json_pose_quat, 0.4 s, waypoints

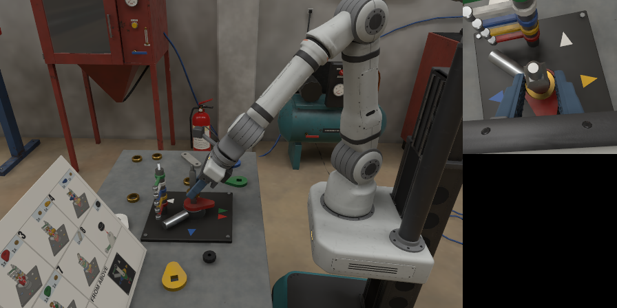R 507 187 911, 60 0 -80, 0 -100 0, 33. Camera 314 931 1434, 11 -87 -48, -99 -13 1
{"arm": {"position": [0.507, 0.187, 0.911], "rotation": [0.000, -0.949, -0.002, -0.314], "gripper": 0.033}}

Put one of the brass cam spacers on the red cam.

{"arm": {"position": [0.506, 0.188, 0.886], "gripper": 0.027}}
